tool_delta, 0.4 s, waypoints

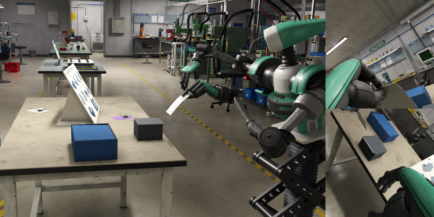R 147 306 1994, -1 100 -1, -75 -1 -66, 45, tips 15 17 124, 24 77 126, 6 77 125, -10 40 66, -21 39 60. L 106 295 1692, -85 47 -23, 40 87 30, 0, tips 14 -43 123, 16 -53 125, 6 -45 63, -10 -42 56, -22 -42 51. Base. Camera 494, 1 20 98, 100 -3 0

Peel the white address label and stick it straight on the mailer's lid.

R500500500501500500501t500501500m500501500r500500499l500500499 L488493510502499495500t503489496i502512495m500500500r500500500l501501501 B500500500
